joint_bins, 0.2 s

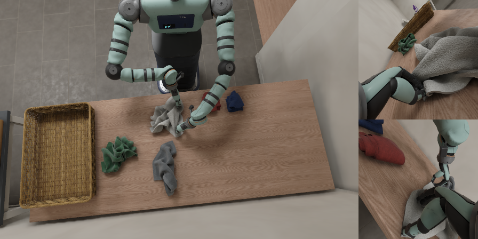R joints 75 38 -83 116 55 -93 117, 456 -16 15, 4 1 -100, 97 22 4, 65, tips 12 1 105, 18 78 106, 4 78 106. L joints 79 22 -66 47 110 -54 -22, 640 -1 13, 1 -3 -100, -44 90 -3, 0, tips 14 -35 103, 17 -48 105, 4 -46 104. Torso joints 212. Base. Camera 816 -5 1186, -20 0 -98, 5 100 -1

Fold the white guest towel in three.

127 128 128 127 126 129 127 207 129 127 128 128 128 128 128 128 128 128 128 128 127 128 128 128 0 128 128 128 128 128 128 128 128 128 128 128 128 128
